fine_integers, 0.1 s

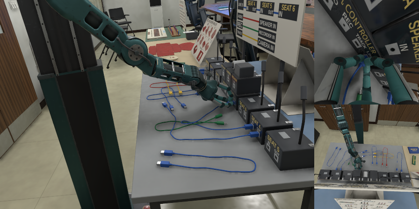R -9 626 40, 19 82 -54, 91 6 42, 4, tips 0 -15 151, 1 1 145, -12 7 151. Base. Camera 854 111 508, -88 19 -43, 26 96 -10
-945,62610,3991,-14764,-19737,-12361,426,0,-1540,15103,146,84,14460,-1231,711,15053,0,0,0

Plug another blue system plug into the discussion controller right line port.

-775,63273,4015,-14526,-19418,-12811,1808,-200,1126,13431,-1738,-1007,12896,1884,-1098,12549,0,0,1
